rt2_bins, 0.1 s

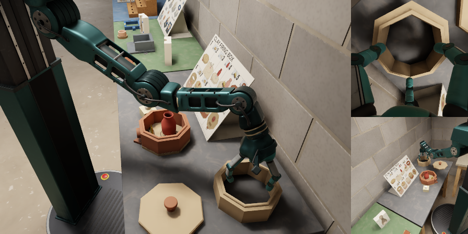R 701 -62 101, 0 0 -100, -89 45 0, 107, tips 0 -61 152, 54 31 151, -54 31 152. Base. Camera 668 -616 725, -27 74 -62, 94 34 -1

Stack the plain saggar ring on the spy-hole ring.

0 127 128 122 128 128 126 78 128 131 128 124 126 129 131 126 129 128 128 128
